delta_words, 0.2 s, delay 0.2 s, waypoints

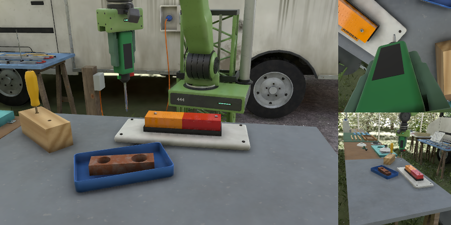R -122 158 784, -1 100 2, -70 1 -71, 41. Base. Camera 383, 0 35 94, 100 1 0

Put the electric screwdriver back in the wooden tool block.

R left 99 up 2 near 6 tipleft 1 close 10 B500500500
